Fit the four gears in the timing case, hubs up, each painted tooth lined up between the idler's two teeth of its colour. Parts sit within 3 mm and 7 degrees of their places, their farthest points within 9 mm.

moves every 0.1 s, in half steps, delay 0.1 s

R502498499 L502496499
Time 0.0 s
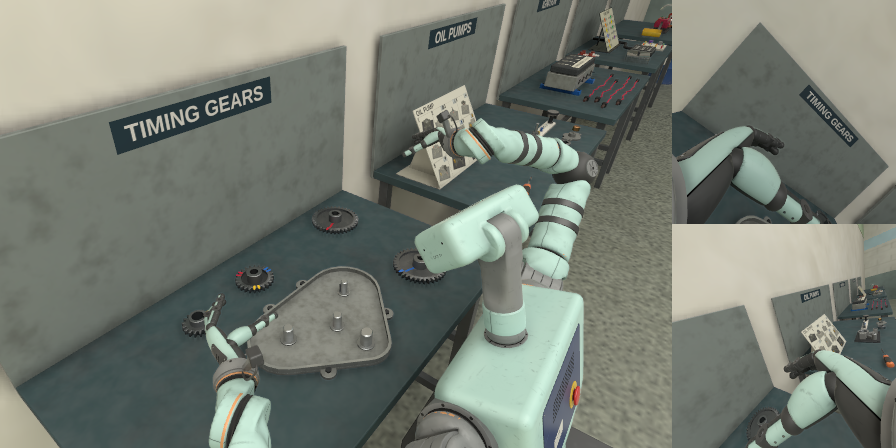C534 R547610500420550533538500592081t513490603i518589604m503590605e639616482 L464636388537497593593499463081t513510603i518411604m503411605e495647271

R504494498 L504492498
R505484497e508480489 L505484497e500488500
R507472497501500502500e515460480 L505474497501500502500e500476500
R509462496e517446474 L507464497e500460500
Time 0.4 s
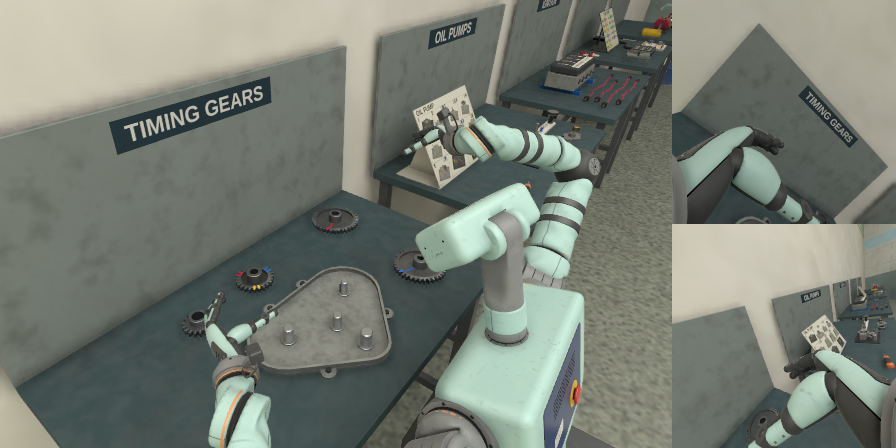C534 R547607499419549533538500593081t513490603i518589604m503590605e641612479 L464633388537497593593500462081t513510603i518411604m503411605e495645271

R507458497e515438471 L505456497e500452500
R505450497e513432467 L504450498e498452501
R504450498e511432468 L502450499500500500500e498454501
R502454499e509436473 L499452498e500452500
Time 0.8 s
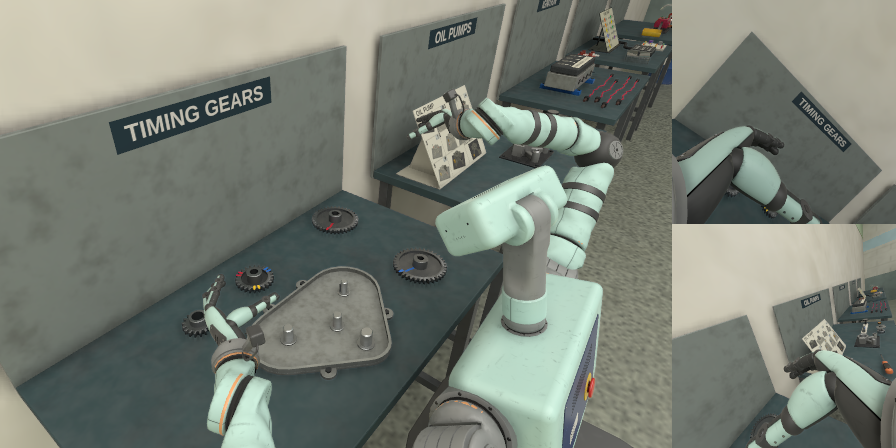C534 R548596499419549533538500592081t513490603i518589604m503590605e644597472 L465622387538497593593500462081t513510603i518411604m503411605e496636270

R502458499e509438476 L502456499e501450502
R502460499e509440476 L502458499e501452502
R503462501e506444480 L502462499e501454502
R503460501e506444480 L502462499e501456502
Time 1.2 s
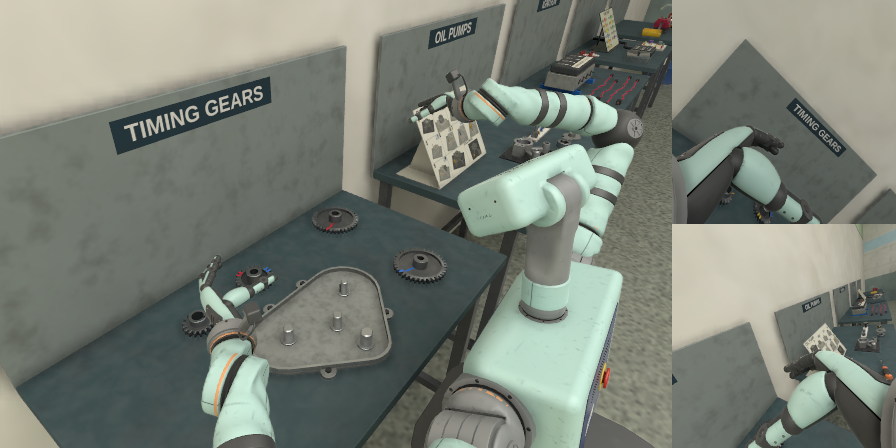C534 R548587499419549533538500592081t513490603i518589604m503590605e646584467 L465613387538497593593500462081t513510603i518411604m503411605e496625270

R502460499e504444480 L502460499e500456500
R502458499e504444480 L502458499e501454502
R503460501e503446483 L502460499e501456502
R502460499e503446483 L502460499e501458502
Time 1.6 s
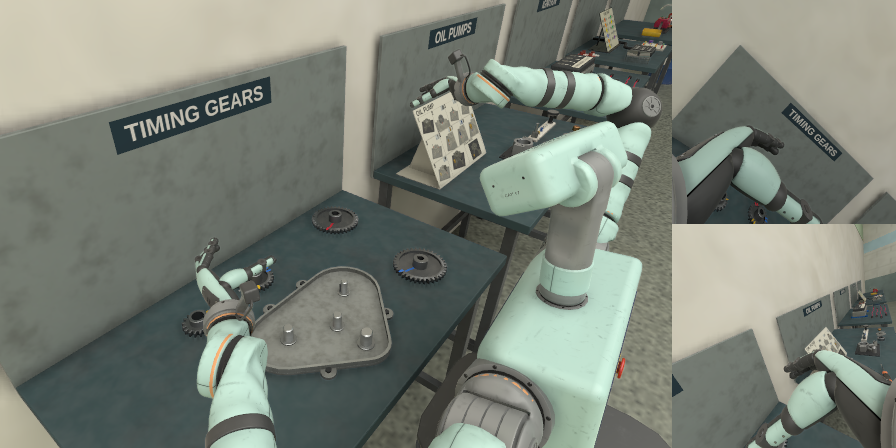C534 R548578499419549533538500592081t513490603i518589604m503590605e646571462 L464604387538497593593500462081t513510603i518411604m503411605e496616271

R502462499e501446484 L502460499e500458500
R503460501e501446484 L500460500e500458500
R503458501e500446482 L500458500e499458503
R503460501e499448483 L502458499e500460500
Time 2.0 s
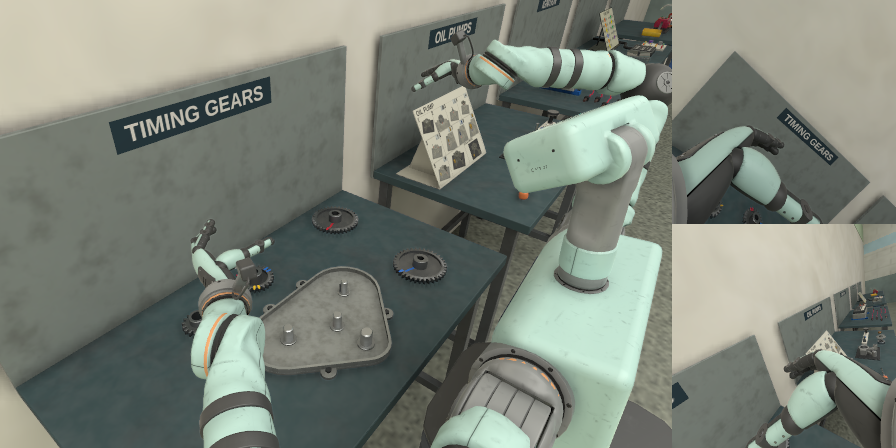C534 R547570499419549533538500592081t513490603i518589604m503590605e647559458 L464595387538497593593500462081t513510603i518411604m503411605e496607271

R502458499e499448483 L502458499e500462500
R502460499e498448486 L502460499e498462501
R501460502e498448486 L502460499e498462501
R501460502e498448486 L500460500e499464503
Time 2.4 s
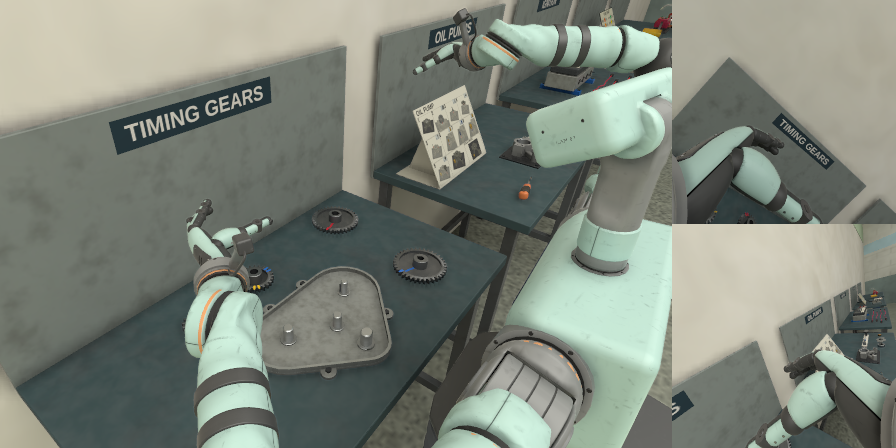C534 R547561499419549533538500592081t513490603i518589604m503590605e646547455 L464587387538497593593500462081t513510603i518411604m503411605e496599271

R502460499e498448486 L501460502e499464503
R502462499e498448486 L503462501e498464501
R503470501e497450488 L502470499499500498500e500468500
R503480501e498464490 L502480499e500478500
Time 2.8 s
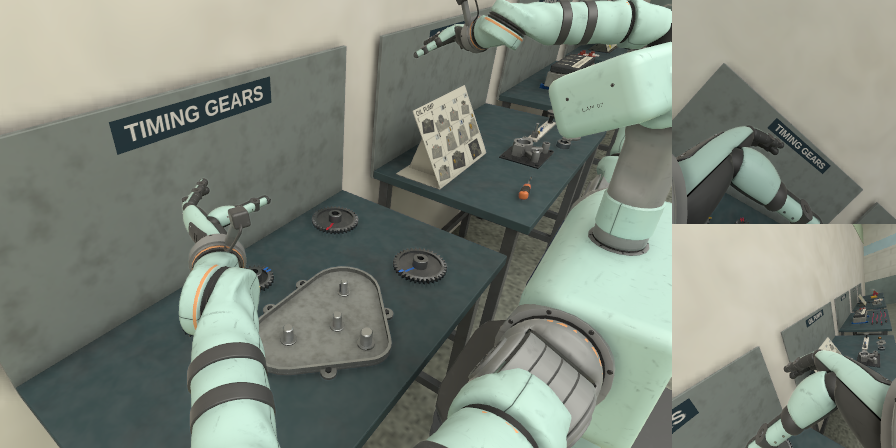C534 R547554499420549533538500592081t513490603i518589604m503590605e646536451 L464579388538497593593500462081t513510603i518411604m503411605e496591271

R503490501499500498500e497484493 L502490499e500490500
Re498500496 Le500500500
Le500502500
Le500500500
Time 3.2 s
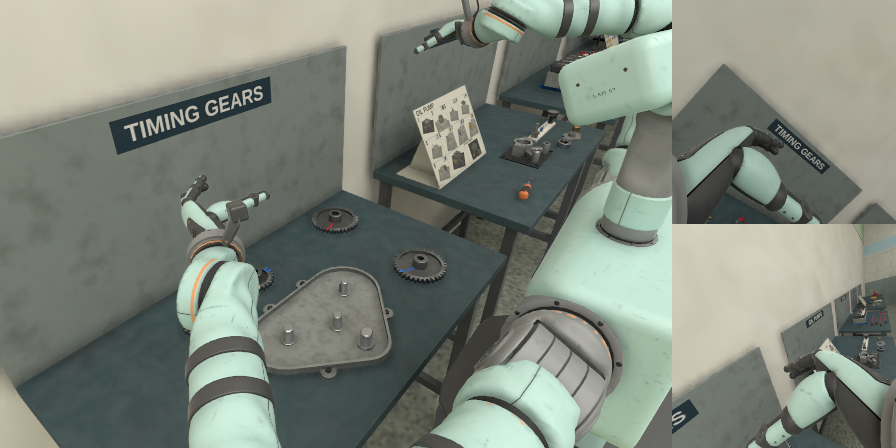C534 R547553500420550533538500592081t513490603i518589604m503590605e645534451 L463579388538497593593499462081t513510603i518411604m503411605e495591271

L503494501e500496500
R504496498 Le500496500
Le500500500
R504496498 L504496498
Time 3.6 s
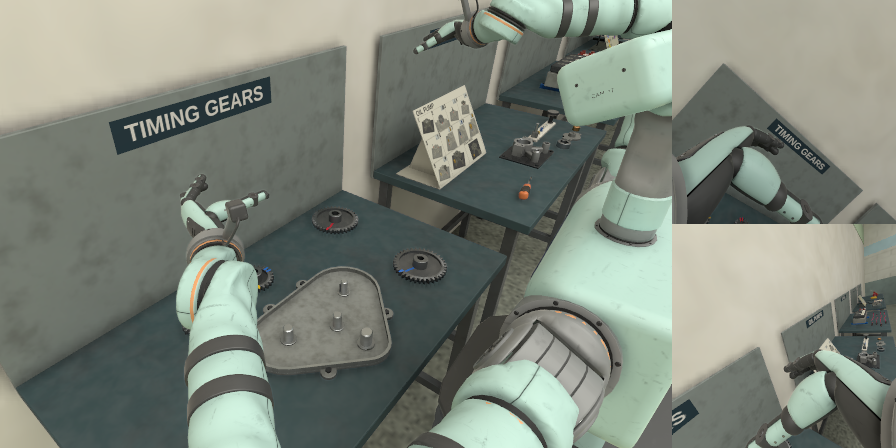C534 R546553500420550533538500592081t513490603i518589604m503590605e645534451 L463579388538497593593499462081t513510603i518411604m503411605e495590271

B500500504
L503496501 B500500514
B501499528
B501499540
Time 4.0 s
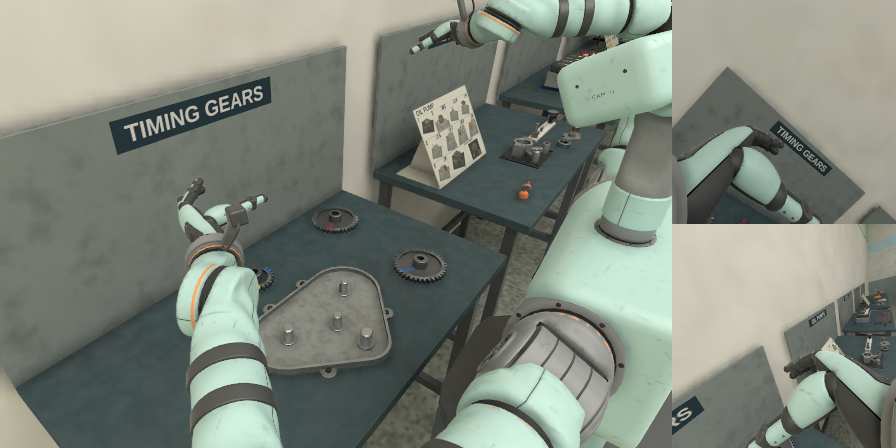C534 R541553497419550529534500594081t513490603i518589604m503590605e641534453 L463579382533497594594499467081t513510603i518411604m503411605e500590268

R503498501 B501499550
B501499559
B501499566
B501499571
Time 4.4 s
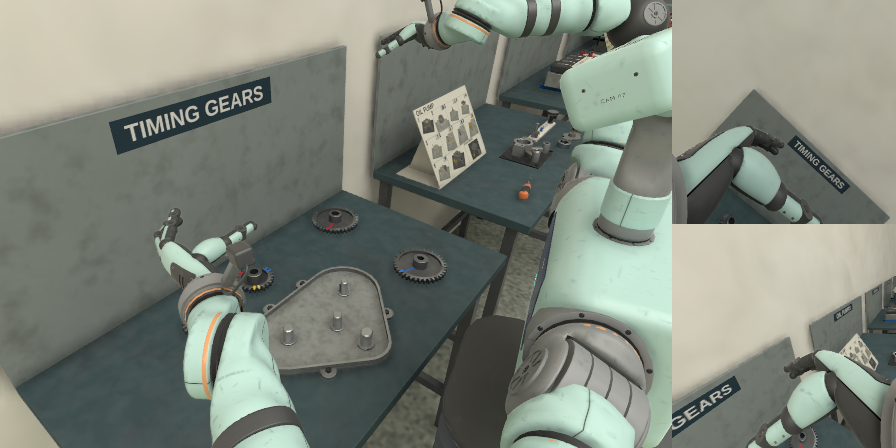C534 R518553487415550514517500599081t513490603i518589604m503590605e625534461 L462579360516497599599499484081t513510603i518411604m503411605e519590253

B502498573
B502498573
B501498570
B501499565
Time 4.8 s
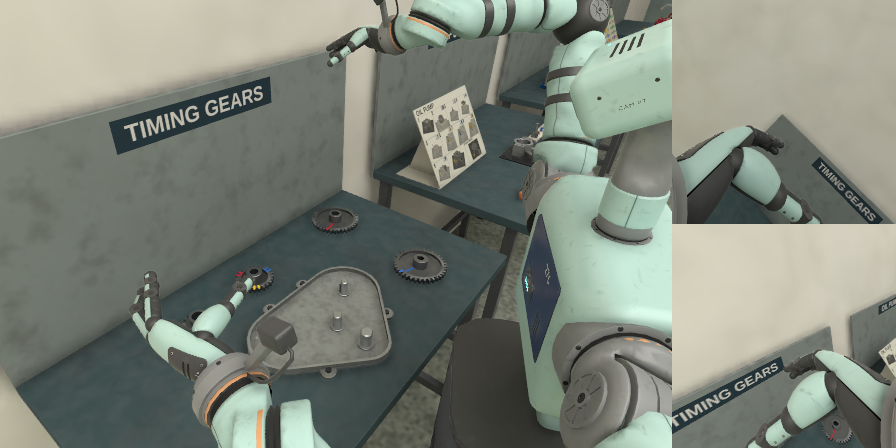C534 R492553469414550495494500600081t513490603i518589604m503590605e603534467 L466579332494497600600499506081t513510603i518411604m503411605e546590241

B502499558
B501499549
B500499538
B501500526
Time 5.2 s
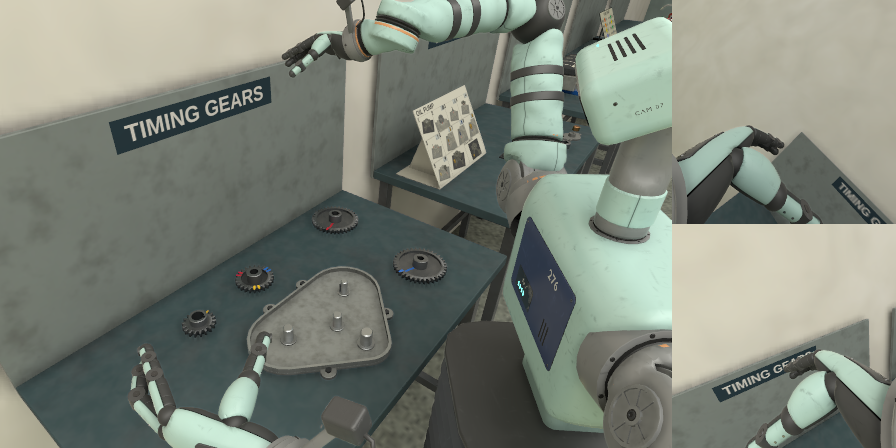C534 R478553452415550482479500598081t513490603i518589604m503590605e587534468 L473579313478497598598499522081t513510603i518411604m503411605e566590236

B501500513
hold
hold
R504496503
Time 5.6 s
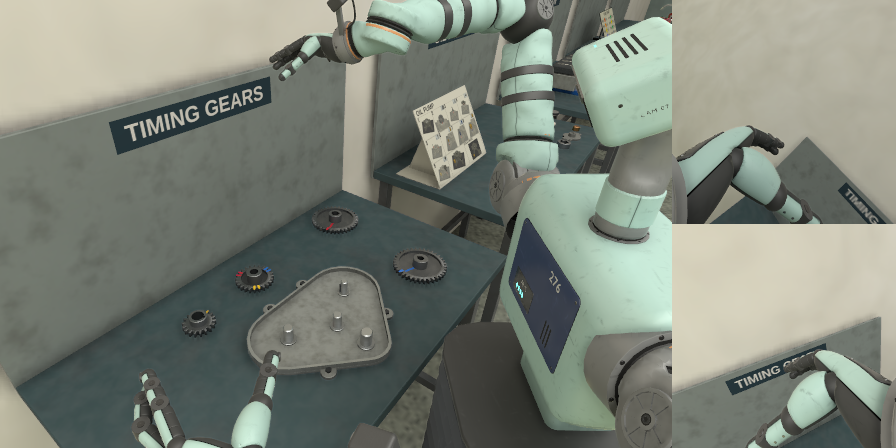C534 R476553450416550480477500597081t513490603i518589604m503590605e584534468 L474579311476497597597499524081t513510603i518411604m503411605e569590235

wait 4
Ri501500500
Rm501500500
Ri502500500m502500500
hold
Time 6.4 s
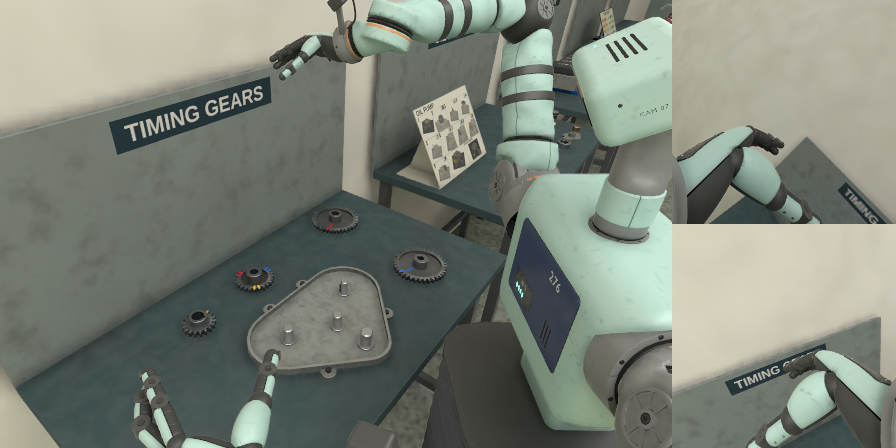C534 R476553450416550480477500597081t513490603i520589604m505590605e585534468 L474579311476497597597499524081t513510603i518411604m503411605e568590235

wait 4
R503500501498500501500
R501506502489498501500
R498516501476496500500e498510514
R495530498459494502500e501514520
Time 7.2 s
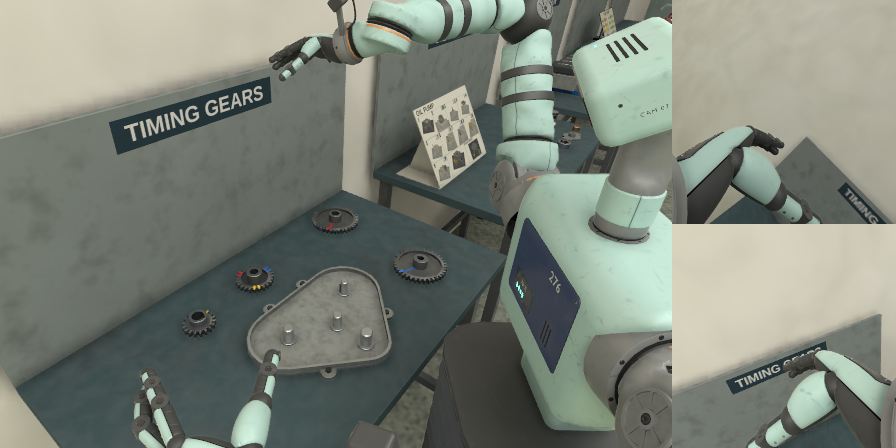C534 R475554450416548476476506597081t513490603i520589604m505590605e584535470 L474579311476497597597499524081t513510603i518411604m503411605e568590235

R492540493441494502500e498522532
R493546490423494501500e496532542
R493548486407496500500e495540551
R493546481389498500500e494550556
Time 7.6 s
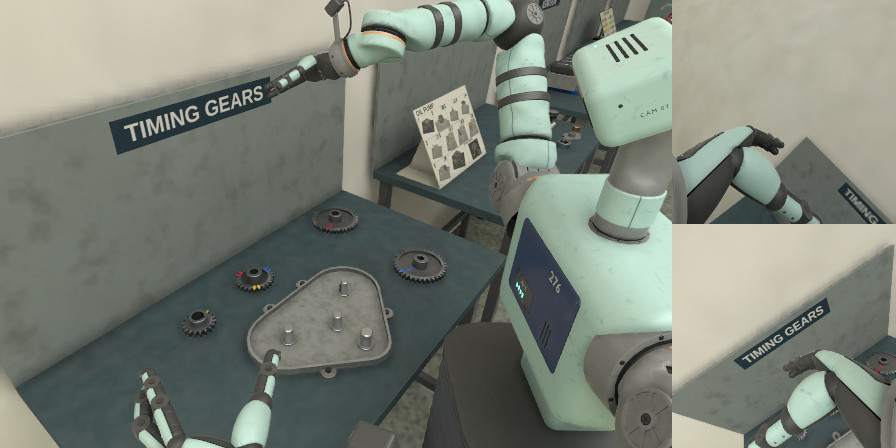C534 R473564446417528452472552581081t513490603i520589604m505590605e583542479 L474579311476497597597499524081t513510603i518411604m503411605e568590235

R493540481373504498500e493560559
R494530487355508494500e492570562
R493522499342512489500e492580562
R490518516331520485500
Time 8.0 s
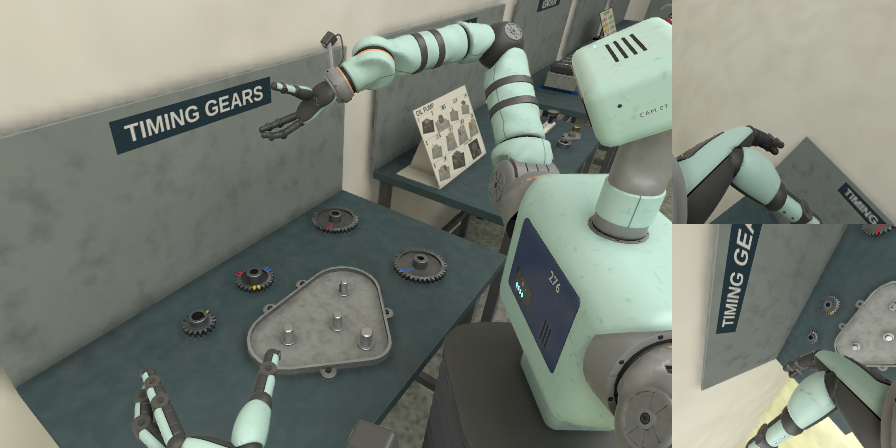C534 R471570443414477454476597497081t513490603i520589604m505590605e582556492 L474579311476497597597499524081t513510603i518411604m503411605e568590235

R488524535321524479500
R485538558315526475500e486614549
R484564574314530473500e485616538
R488594581318536472500e487618528
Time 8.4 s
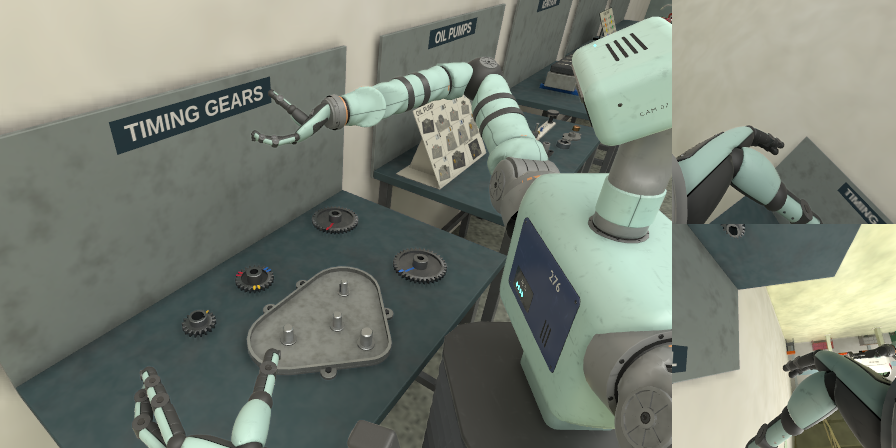C534 R467578455406473519475520405081t513490603i520589604m505590605e579579502 L474579311476497597597499524081t513510603i518411604m503411605e568590235

R495626578324542471500e486616518
R509654560334548468500e486612507
R520666542344550470500e488612497
R525654524358552477500e486604489
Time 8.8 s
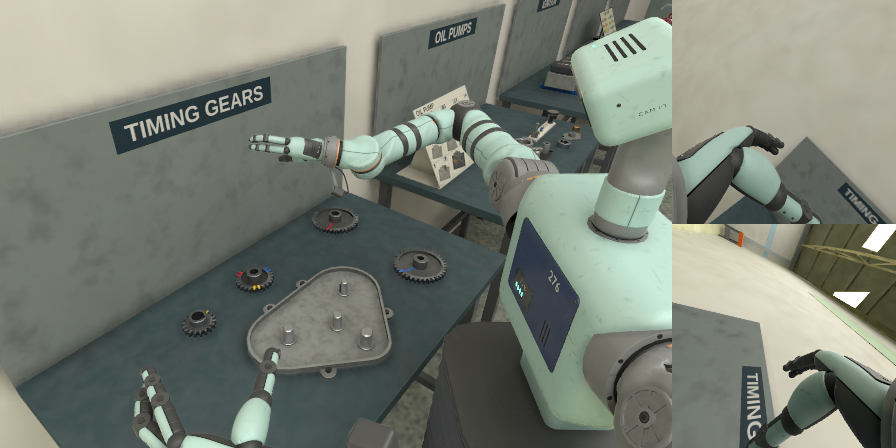C534 R467612471420544541442427465081t513490603i520589604m505590605e576605504 L474579311476497597597499524081t513510603i518411604m503411605e568590235

R523630511373552485500e484594481
R520612499388550489500e484586476
R522598490403550491500e486574476
R523588483418548490500e488566475
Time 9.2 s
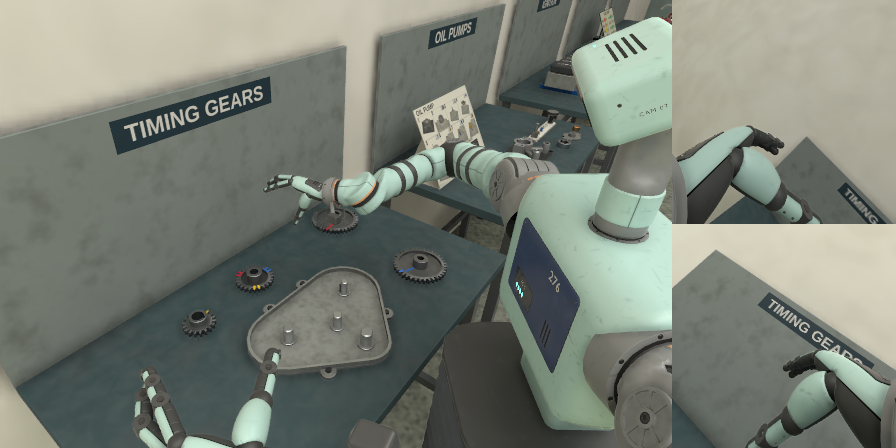C534 R472642471437578508439445557081t513490603i520589604m505590605e573624499 L474579311476497597597499524081t513510603i518411604m503411605e568590235

R525576477431542491500e490558474
R524562475445536491500e492548475
R520550477458530491500e491538477
R516536482470522492500e492528484
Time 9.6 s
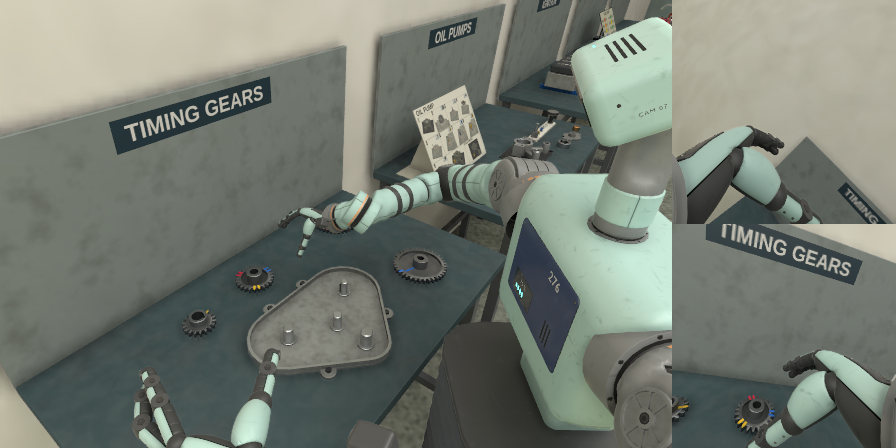C534 R477659465442580486460486591081t513490603i520589604m505590605e571635493 L474579311476497597597499524081t513510603i518411604m503411605e569590235

R513524485480516494500e495520489
R507510492490508498500
R504500498496502500500
hold
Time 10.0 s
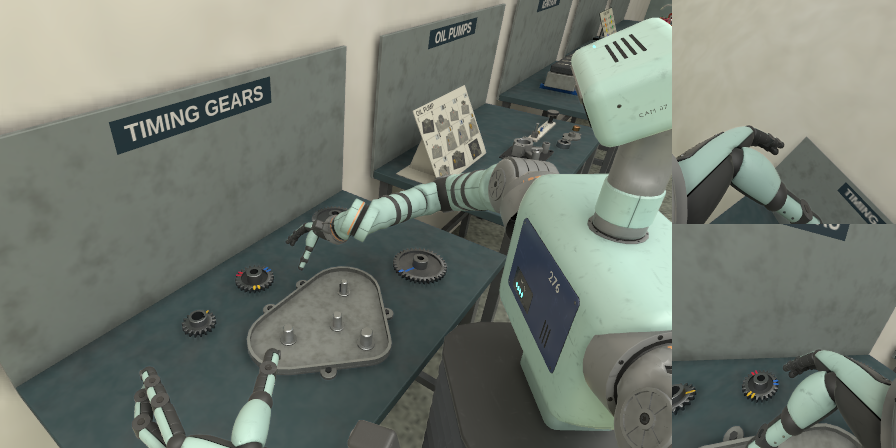C534 R479664462443580481469500595081t513490603i520589604m505590605e571638492 L474579311476497597597499524081t513510603i518411604m503411605e568590235

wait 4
R503496501
hold
R503496501
hold
hold
R485502511t500503501i500494501m500497500e496510491
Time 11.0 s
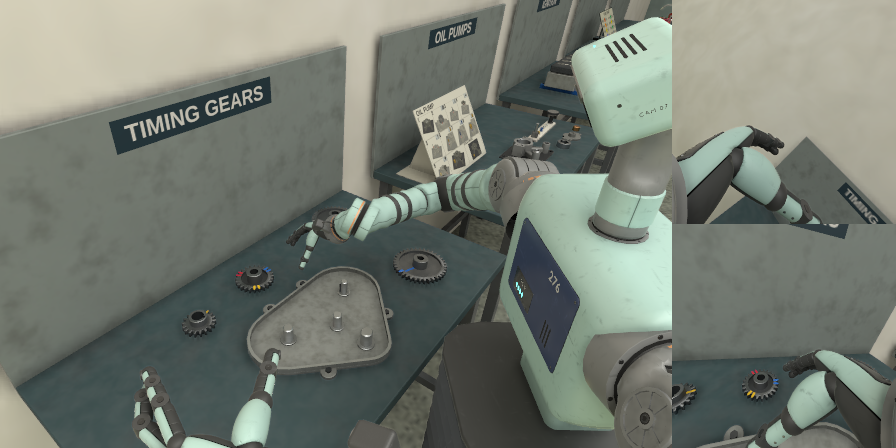C534 R479663463443580481469500595081t513490603i520589604m505590605e571637492 L474579311476497597597499524081t513510603i518411604m503411605e568590235

R468508526t500508501i500488501m500491500e491518486
R452514538t500511501i500487501m500488500e480506492
R439520549t500512500i500496500m500488500e469496495
R431524555503502501500t500504500i500496500m500495500e463492493
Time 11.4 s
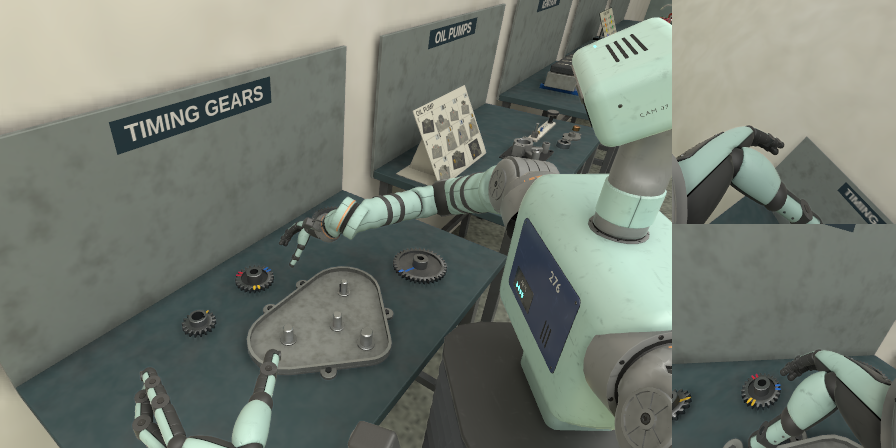C534 R470666469443580481469501595066t513499605i520576606m505579605e567639490 L474579311476497597597499524081t513510603i518411604m503411605e568590235

R429530556t500504500m500496500e459492488
R435534553t500509500i500495500m500495500
R444538549t500502500i500499500m500498500
R459534535t500510500i500495500m500495500
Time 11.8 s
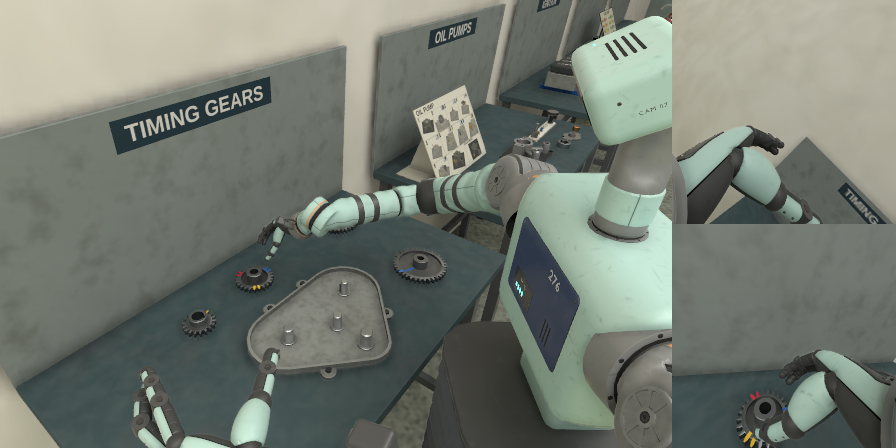C534 R455674481443580482469500595053t513507605i520573606m505573605e558638487 L474579311476497597597499524081t513510603i518411604m503411605e569590235

R475524521t500498500i500501500m500501500
R487512510t500497500
R498504505
hold
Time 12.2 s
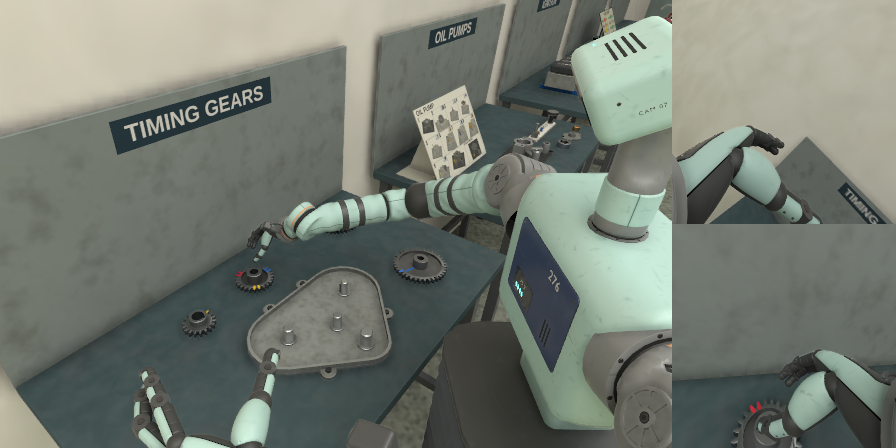C534 R449680485443580482469500595054t513507605i520573606m505573605e555639485 L474579311476497597597499524081t513510603i518411604m503411605e569590235

hold
hold
R501512497
R502530495
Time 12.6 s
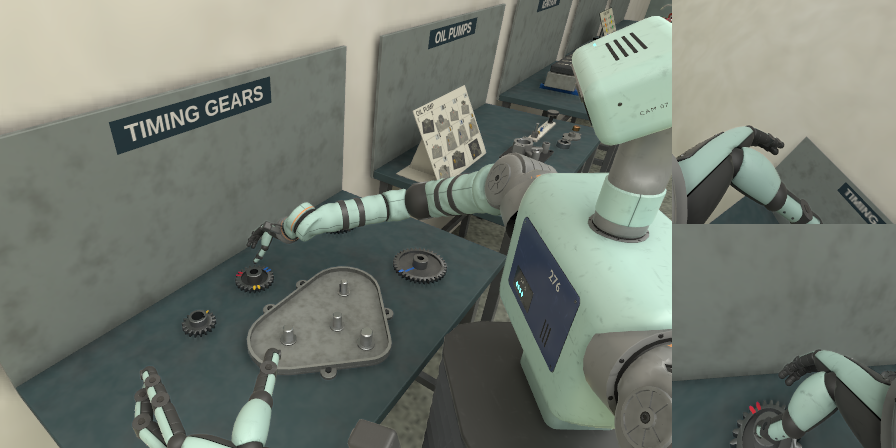C534 R449681485443580482470499595055t513505605i520573606m505573605e555639484 L474579311476497597597499524081t513510603i518411604m503411605e569590235

R504542494498500501500
R502550495
R503544496
R504532498t500502500i500498500m500497500e495506494
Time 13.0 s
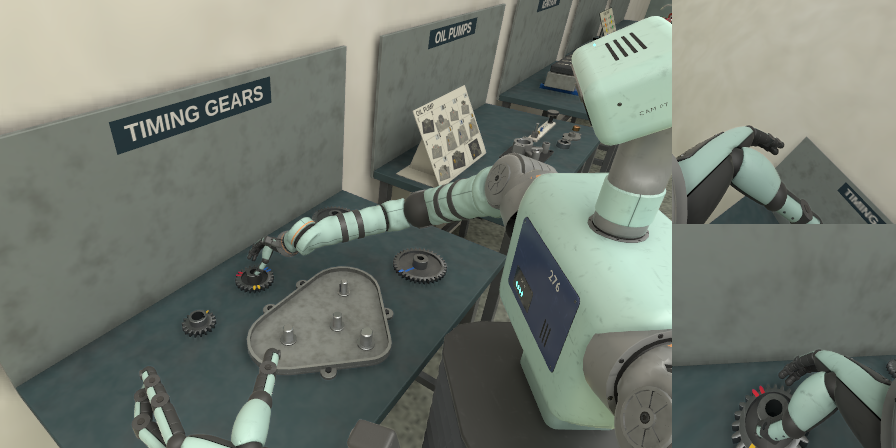C534 R449691484442580482470500595055t513505605i520573606m505573605e554644481 L474579311476497597597499524081t513510603i518411604m503411605e569590235

R504524498t500504500i500496500m500495500e496504495
R503516501m500495500
R502506499t500504500i500496500
Ri500499500
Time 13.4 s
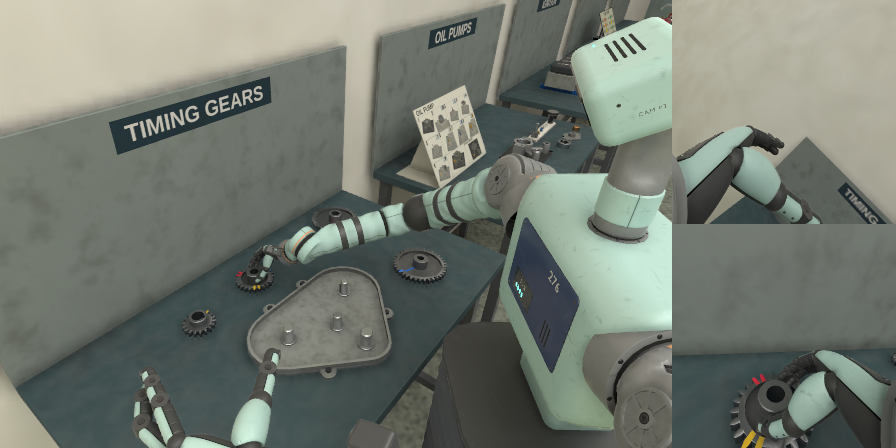C534 R450696484442580482470500595047t513509605i520569606m505568605e554644480 L474579311476497597597499524081t513510603i518411604m503411605e569590235

Rt500512499i500494500m500494499
Rt500503500i500496500m500495500
Rt500504500i500495500m500495500
Rt500504500m500499500
Rt501515497i499493499m500494498
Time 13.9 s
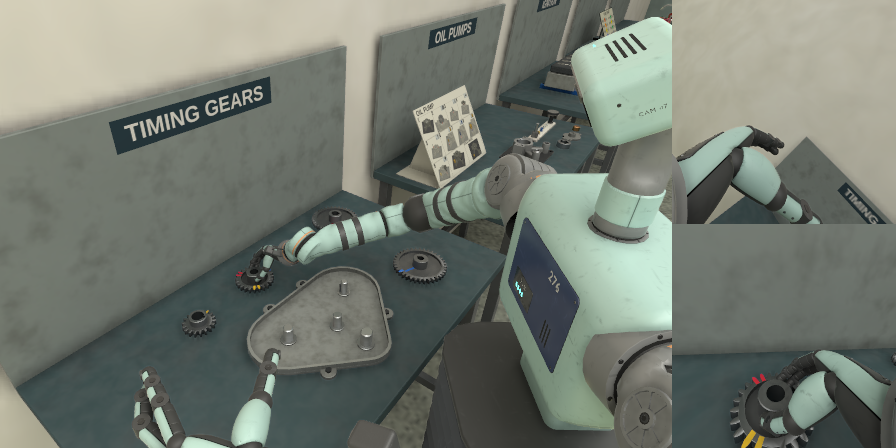C534 R450696484442580482470500595036t513515605i520564606m505564605e554644480 L474579311476497597597499524081t513510603i518411604m503411605e569590235

Rt502525494i499489498m500490497
Rt502528492i499487497m500488496
Rt503528491i499485496m500486496
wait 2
Ri498485497
R503492501
R503490501
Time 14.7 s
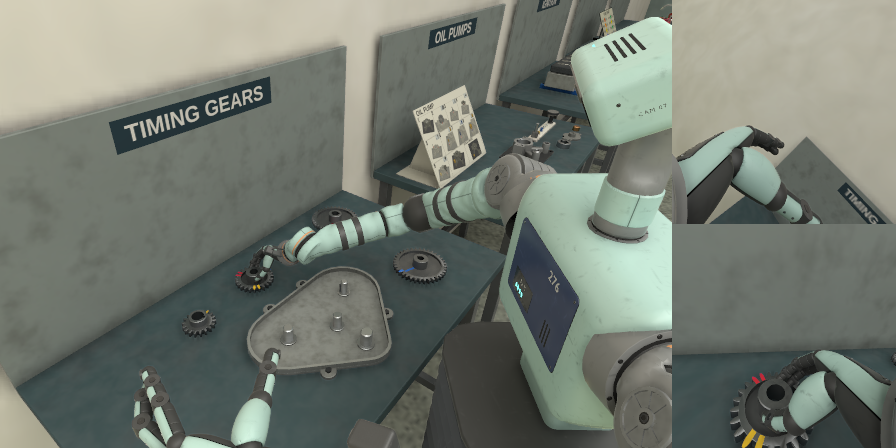C534 R450696484443580482470500595035t513516604i520564605m506563605e554644480 L474579311476497597597499524081t513510603i518411604m503411605e569590235

R501486502
R502476499
R504464498500498500500
R504446498500496500500
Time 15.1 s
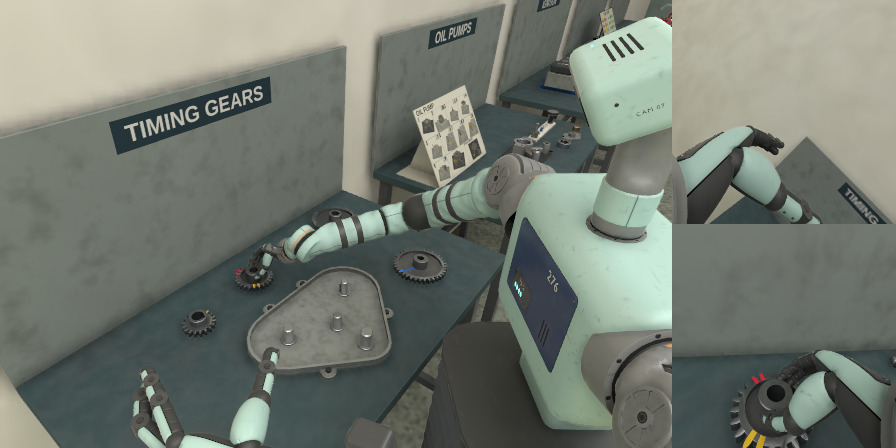C534 R449693484443580481469500595035t512516604i520564605m506564605e554643481 L474579311476497597597499524081t513510603i518411604m503411605e569590235

R506428499500494500500
R513432494500490500500
R522448485500486500500e518474529
R543466470501482502500e534478530
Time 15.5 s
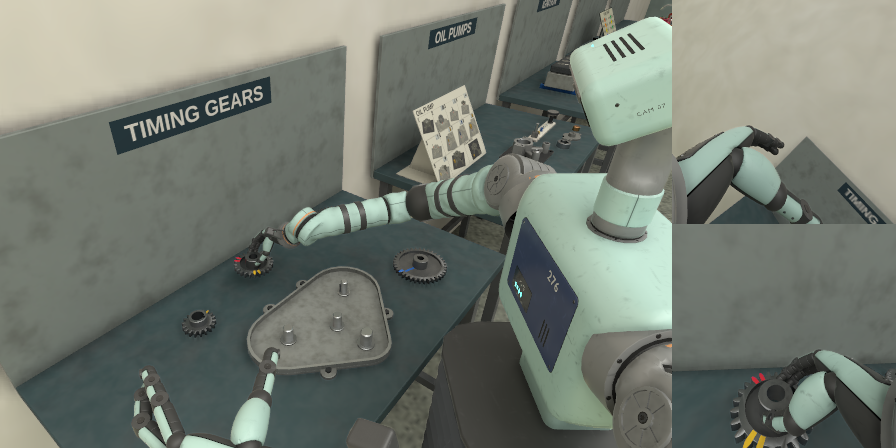C534 R451681483444580478464500593035t512516604i520564605m506564605e558638487 L474579311476497597597499524081t513510603i518411604m503411605e569590235

R563480455501480502500e550484530
R574490445500478500500e555486527
R579496442498474501500e556488524
R581496442498474501500e557486522
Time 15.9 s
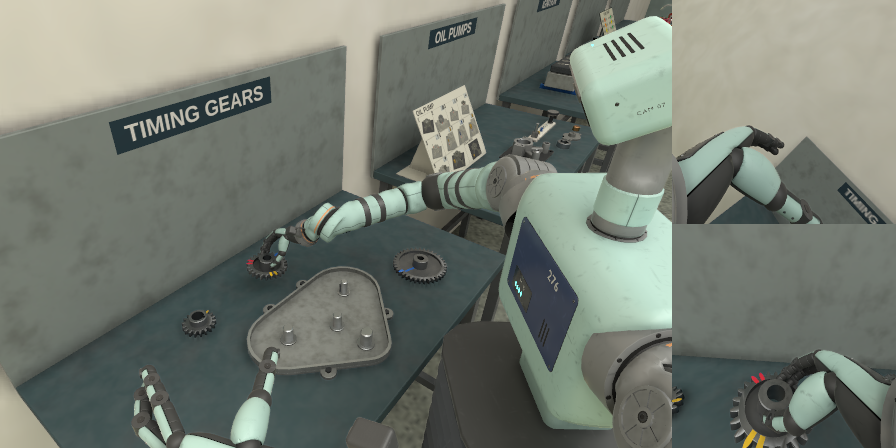C534 R465678472448580470449500586035t512516604i520564605m506563605e570635493 L474579311476497597597499524081t513510603i518411604m503411605e569590235

R580498440500474500500e552482520
R580498440499474498500t505527492m499486496e548480517
R580498440499474498500e546482513
R578498441500474500500e545482512
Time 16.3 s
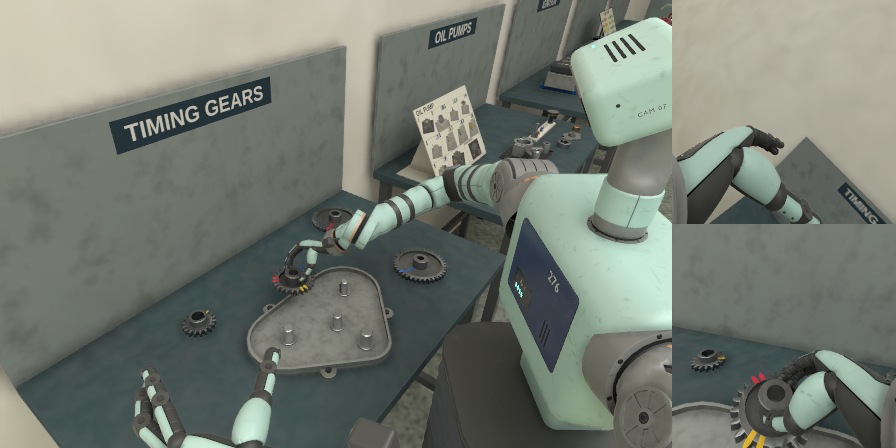C534 R482678459455580460434500575035t512516604i520564605m505563605e582631497 L474579311476497597597499524081t513510603i518411604m503411605e568590235

R578498441498476501500e544484508
R575500444498480501500e539490503
R569504449500484500500e535498499
R549510463500490500500
